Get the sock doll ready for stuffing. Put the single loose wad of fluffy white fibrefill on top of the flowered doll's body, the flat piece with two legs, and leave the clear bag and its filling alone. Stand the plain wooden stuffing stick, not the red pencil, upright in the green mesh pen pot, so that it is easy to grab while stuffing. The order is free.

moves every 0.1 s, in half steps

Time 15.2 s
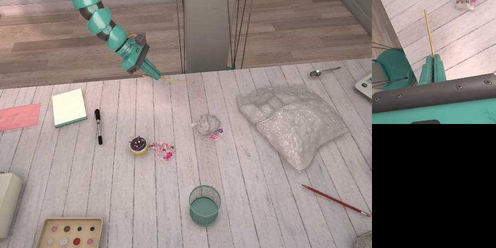C554 R471653410564576489483500401003e425558449

R520462440498464504500
R522462442496462504500
R520460440492462503500
R520460440490462503500
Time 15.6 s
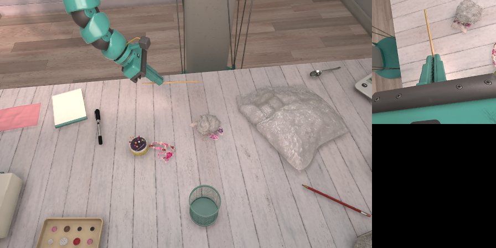C554 R475645397563578504511496401003e433554434

R520460438488464503500e541500448
R518460435484466504500e544504454
R518458431480466504500e550510458
R518458431477468506500
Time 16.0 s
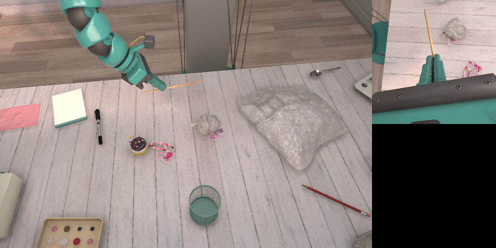C554 R478637382559580510536485408003e442554424

R520462432475470506500
R520460432473472508500
R520460432473474510500
R520460432471476509500
